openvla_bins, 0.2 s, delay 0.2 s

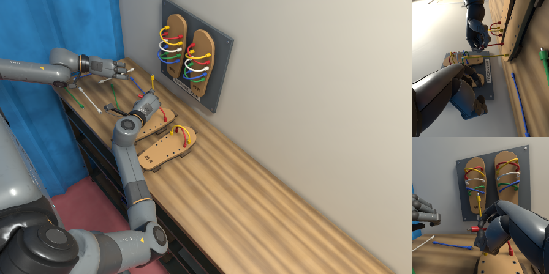R -232 -152 966, -26 -31 91, 79 -61 2, 0, tips 18 36 107, 24 50 108, 6 45 63, -14 42 56. L -334 -257 1012, 45 -13 89, -88 -22 41, 8, tips 17 -29 108, 25 -63 109, 6 -44 75, -13 -41 67. Base. Camera 779, 15 -64 -75

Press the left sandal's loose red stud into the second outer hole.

126 132 135 110 155 94 1 128 128 128 128 128 128 128 128 128 128 128 128 128 128 128 128 128 128 21 128 128 128 128 128 128 128 128 128 128 128 128 128 128 128
